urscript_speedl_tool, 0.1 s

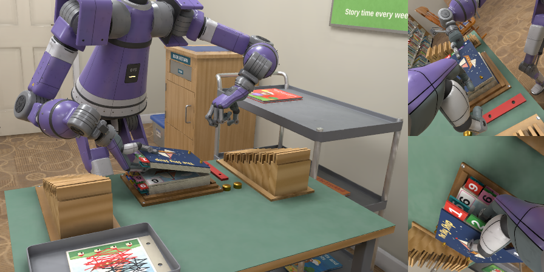R -126 440 1131, 93 6 37, -4 100 -8, 13, tips 15 34 124, 21 61 125, 4 62 125, -12 60 121. L 76 386 1270, 0 100 1, 89 -1 45, 20, tips 16 -22 106, 17 -71 108, 6 -44 75, -10 -40 66. Base. Camera 538, 1 31 95, 100 -4 0

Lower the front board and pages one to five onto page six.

speedl(in_tool([-0.003, 0.002, 0.003, -0.22, -0.02, 0.08]), a=5) # right
rq_move(255) # right
set_thumb([-0.005, -0.105, 0.040]) # right
set_index([0.004, 0.071, 0.025]) # right
set_middle([-0.004, 0.030, 0.010]) # right
set_ring([0.000, 0.020, 0.005]) # right
speedl(in_tool([0.000, 0.000, 0.000, 0.00, 0.00, 0.00]), a=5) # left
rq_move(202) # left
set_thumb([0.000, 0.000, 0.000]) # left
set_index([0.000, 0.000, 0.000]) # left
set_middle([0.000, 0.000, 0.000]) # left
set_ring([0.000, 0.000, 0.000]) # left
set_base([0.000, 0.000, 0.00])
